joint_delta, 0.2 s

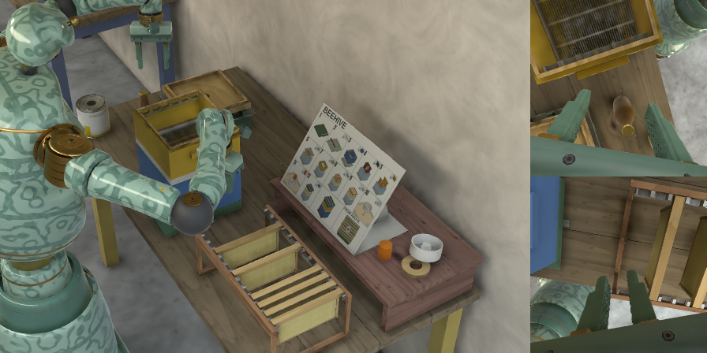R joints 86 61 -76 120 116 -108 69, 457 -264 279, 11 5 -99, 39 -92 0, 20. L joints 99 45 -71 100 149 -129 -17, 484 197 384, -11 -18 -98, -86 51 0, 62. Torso joints 271. Base. Camera -294 -1726 1664, 39 66 -64, 86 -51 0

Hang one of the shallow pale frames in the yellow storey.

R468538503479445543519500 L496534516499514542527500 B500500500
